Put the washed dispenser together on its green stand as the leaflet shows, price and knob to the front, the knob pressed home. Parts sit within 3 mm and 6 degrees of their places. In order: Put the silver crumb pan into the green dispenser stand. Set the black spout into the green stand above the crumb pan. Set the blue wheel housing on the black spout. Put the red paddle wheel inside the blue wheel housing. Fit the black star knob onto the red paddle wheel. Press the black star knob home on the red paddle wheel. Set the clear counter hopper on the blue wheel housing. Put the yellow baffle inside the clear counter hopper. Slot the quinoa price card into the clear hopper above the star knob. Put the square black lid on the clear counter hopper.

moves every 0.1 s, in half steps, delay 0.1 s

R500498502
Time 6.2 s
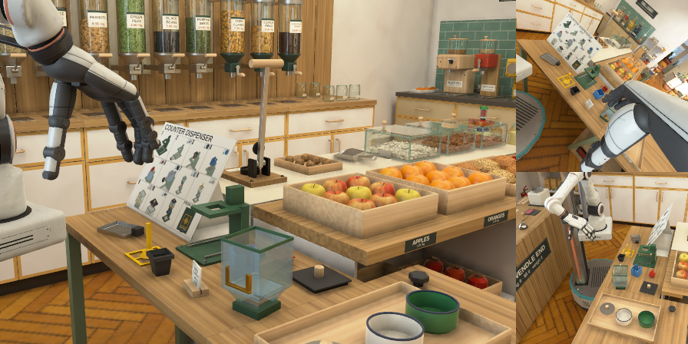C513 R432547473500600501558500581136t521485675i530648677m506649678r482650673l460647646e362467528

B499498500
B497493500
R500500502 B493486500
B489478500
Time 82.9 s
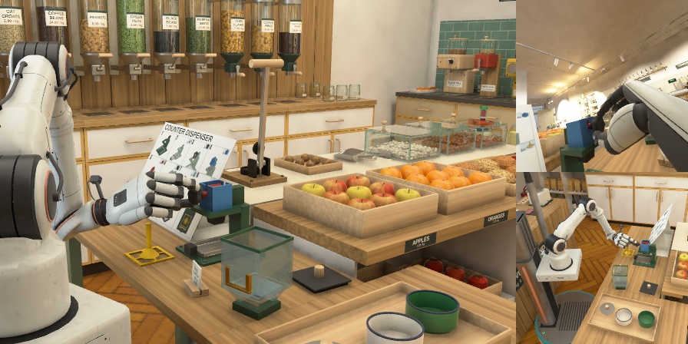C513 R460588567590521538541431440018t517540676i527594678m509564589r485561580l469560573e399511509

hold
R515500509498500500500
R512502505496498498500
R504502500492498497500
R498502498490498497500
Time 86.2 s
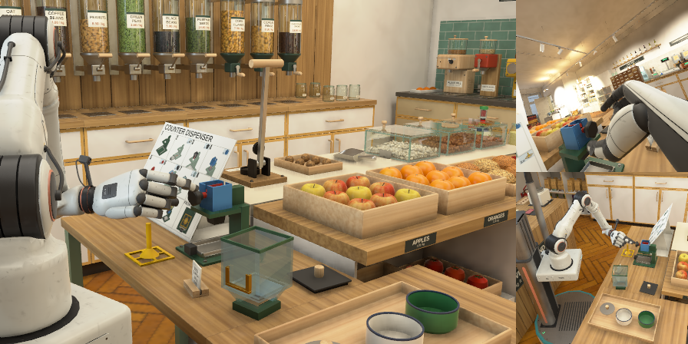C513 R455586562585530543553448432052t521517676i523618679m509563600r486557588l469557580e396498500

R530470426485506535500t500486500i499513500
R547472422485506539500i500505500
R559474419485506539500l501500501
R567478419485506539500
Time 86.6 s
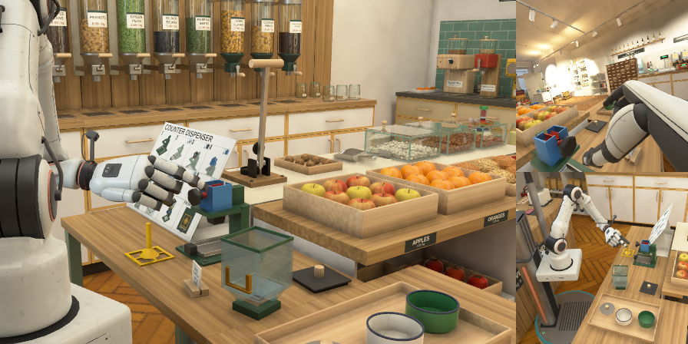C513 R460581544575555537564457436083t521496677i522639678m509562605r486557593l469556584e403478481

R575482416485508539500
R581484414487508541500i499500500
R585486415487506541500
R585490415487506541500
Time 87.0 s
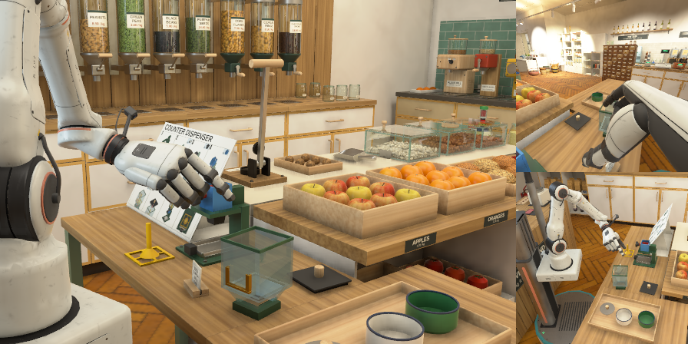C513 R474579526555579528572472437084t521495677i522638678m509562605r486557594l470556585e414466454

R587496417489508541500
R585502423489506539500
R576508432489506533500
R565512441490506527500
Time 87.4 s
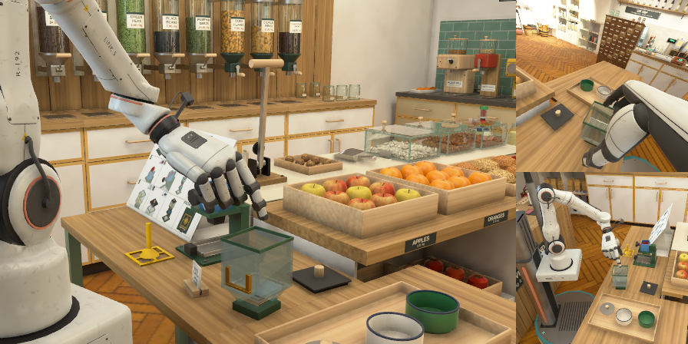C513 R491579508528594519576491436084t521495677i521638678m509562605r486557594l470556585e415463435

R547514460492504519500
R530512474495502512500
R513506489
R504502496498502500500
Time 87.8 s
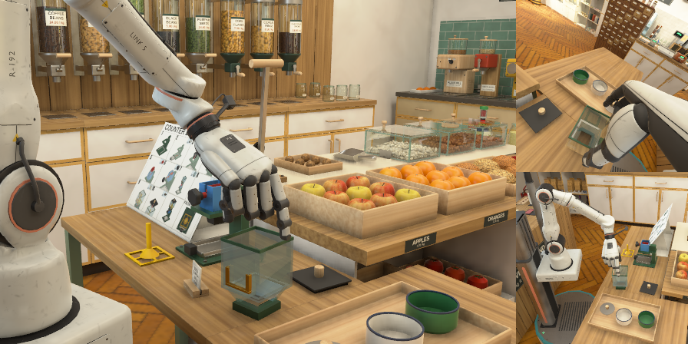C513 R500583499511598515576501435084t521495677i521638678m509562605r486557594l470556585e417463436

hold
hold
hold
hold
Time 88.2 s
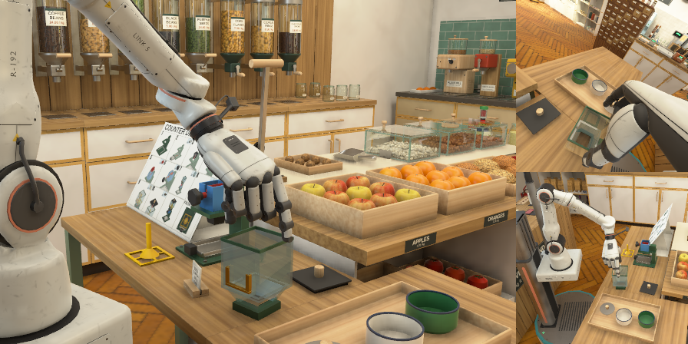C513 R500583498511598514575501434084t521495677i521638678m509562605r486557594l470556585e417463436

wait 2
R498502500t500504500i500497500
R498506502t500505500i500496500
R498512502498500500500t500505500i500496500
R498516502t500505500i500496500
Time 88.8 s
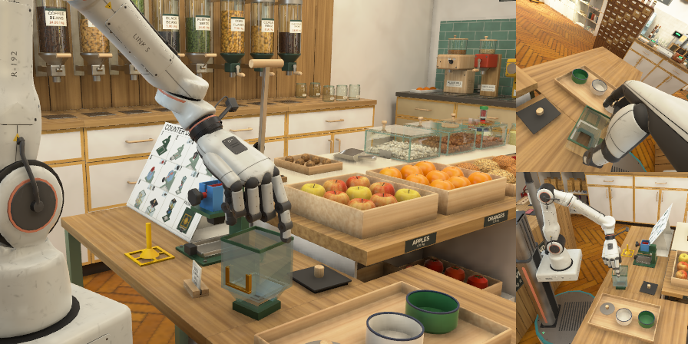C513 R500584498512598514575500434079t521499677i521635678m509562605r486557594l470556585e418463437

R498520504t500505500i500496500
R500522502t500505500i500496500
R500522500t500505500i500496500
R500520500t500505500i500496500
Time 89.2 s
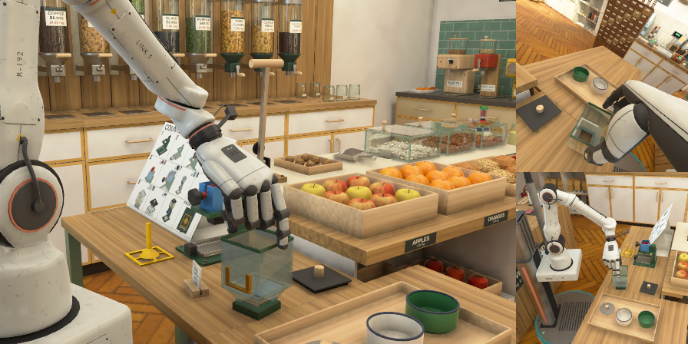C513 R500588499512599513575500434071t521504677i521631678m509562605r486557594l470556585e420463440

R500518500t500505500i500496500
R500514498t500499500i500496500
R500510498t500505500i500496500l500500499
R500508498t501515500i501486500m500500496r500500496l500500497
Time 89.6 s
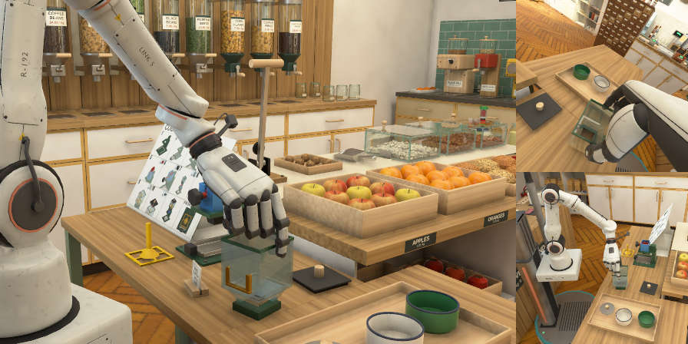C513 R500592499512599513575500434065t521508677i521627678m509562605r486557594l470556585e421464443

Rt501525499i501477500l501500496
Rt501526499i502475500m500500495r500500496l501501496
Rt501528498i502473499m500500495r500500496l501501496
Rr500500496
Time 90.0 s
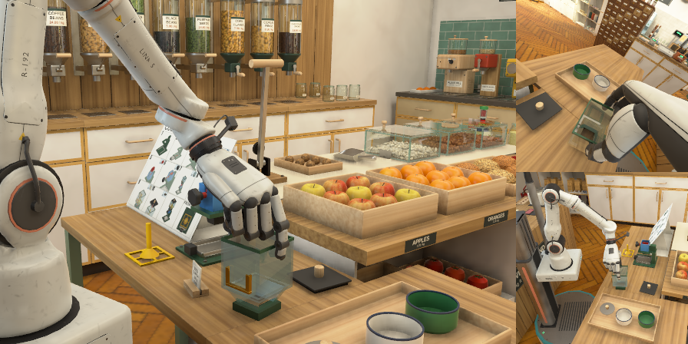C513 R500593499512598513575500434062t521510677i521625678m509562601r486557590l470556581e421464443

Rm500500496r500501496l501501497
Rm500500496r500501496l500501497
R500502500
Rt502527498m500500496r499501496l500501497
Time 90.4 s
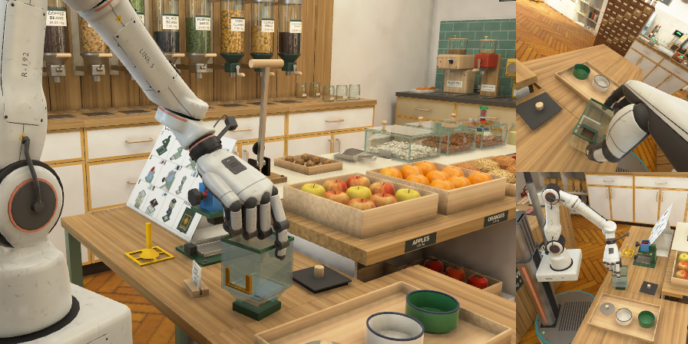C513 R500593499512598513575500434062t521510677i521625678m509562595r486558584l470558576e421464443

hold
R500494500m500501497r500501497l500501498
R498484502m500502498r500502498
R497464510
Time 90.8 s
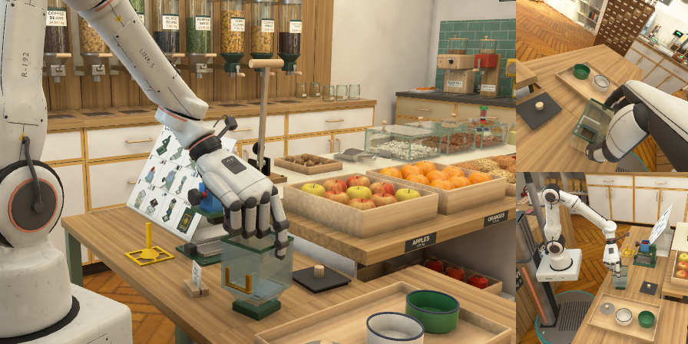C513 R500593499512599513575500434062t521510677i521625678m509562591r486559581l469559573e421464443

R494442520
R491424533498502500500
R486412549
R483410563500504502500
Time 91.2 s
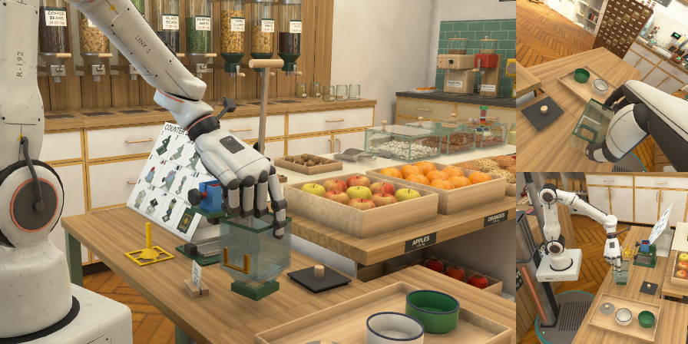C513 R499582503512599512575499433063t521510677i521625678m509564590r486560580l469559573e419463440

R478414572500504502500
R475420582500504500500
R473426586500504500500
R473432588500504502500
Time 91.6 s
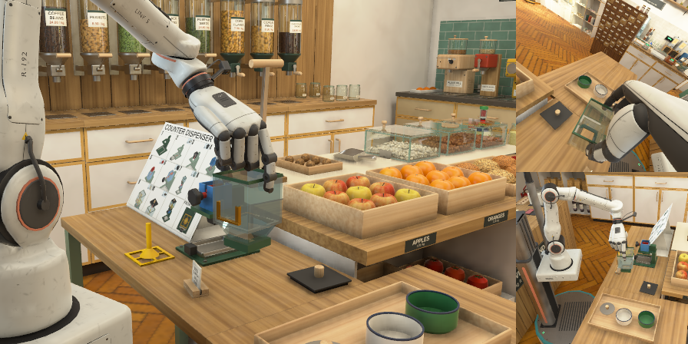C513 R494563519513599511572499431063t521510677i521625678m509564590r486560580l469559573e419464443

R470434592500504502500
R470442594500504500500
R470448596502504500500
R468452600502504500500
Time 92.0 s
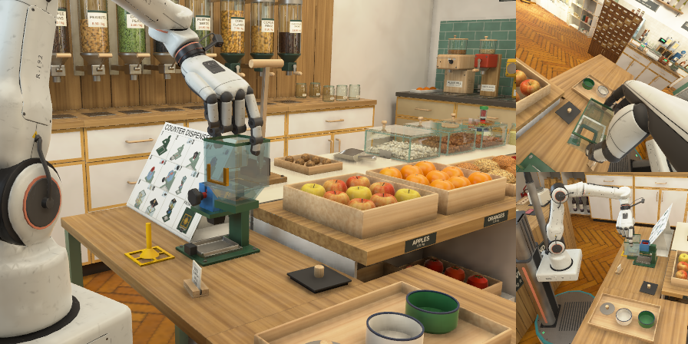C513 R488551536513599510570498429063t521510677i521625678m509564590r486560580l469559573e422467456

R467456602502504500500
R465470601504506500500
R466484599504506500500
R471500588504504500500
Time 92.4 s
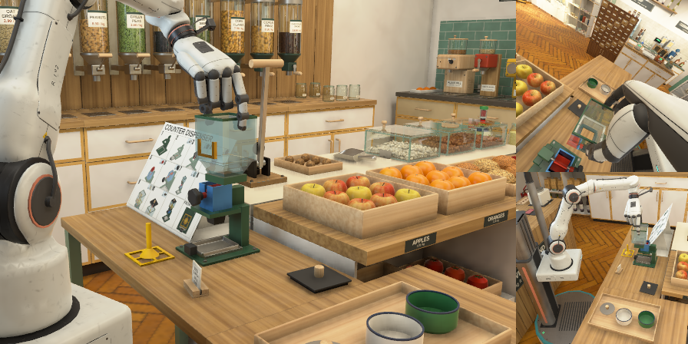C513 R480540561513599509566498425063t521510677i521625678m509564590r486560580l469559573e424475475

R476510570504502500500
R484514545504502500500
R490514527
R497508512
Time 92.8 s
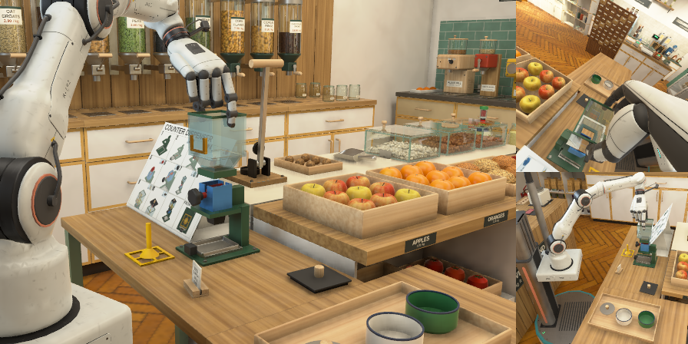C513 R475542577514599510564499423063t521510677i521625678m509564590r486560580l469559573e424486490

hold
hold
hold
hold
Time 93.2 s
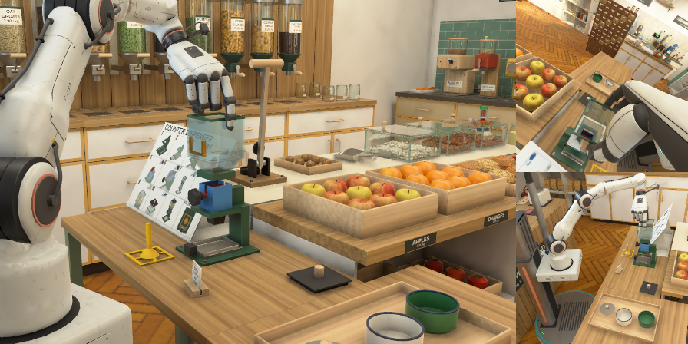C513 R474544578514598511564500423063t521510677i521625678m509564590r486560580l469559573e424487492

R500498496
R500496494
hold
hold
hold
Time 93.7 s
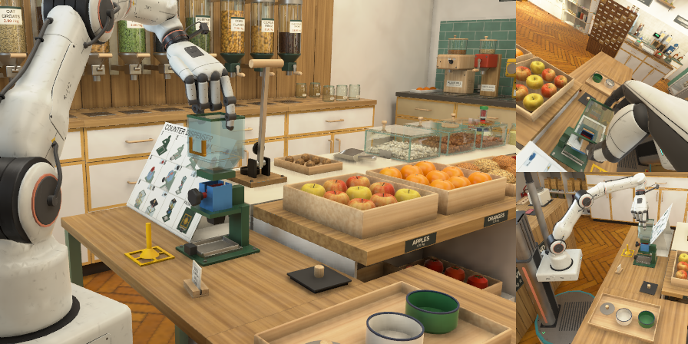C513 R474543578514598511564500423063t521510677i521625678m509564590r486560580l469559573e424487491

R500502496500502500500t503527498m500500499r499501499l500500499
R500508496
R500512496498502500500
R500514496498502500500
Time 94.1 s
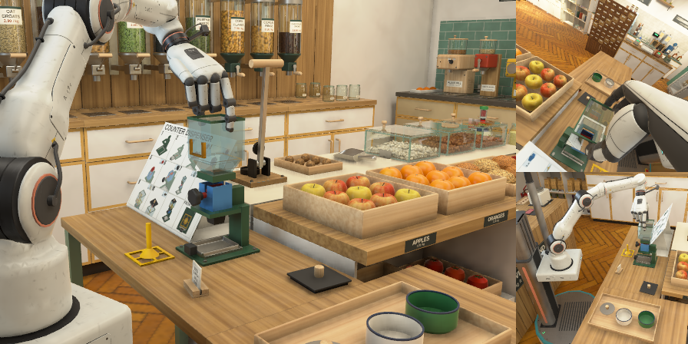C513 R474545578514599510563499423063t522510677i521625678m509564589r485561579l468559572e424487492

R500516498500502500500
R500516498
R500512496500504500500
R500512496500506500500
